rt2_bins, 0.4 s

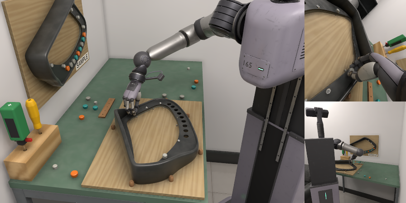R 307 -370 39, 0 0 -100, 87 49 0, 8, tips 14 29 105, 20 50 105, 5 51 105, -9 35 50. Base. Camera 714 426 583, -46 -74 -49, -85 53 -1

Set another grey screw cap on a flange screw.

0 128 128 128 128 128 128 202 127 121 129 128 133 129 128 134 129 128 128 128 128 128 128
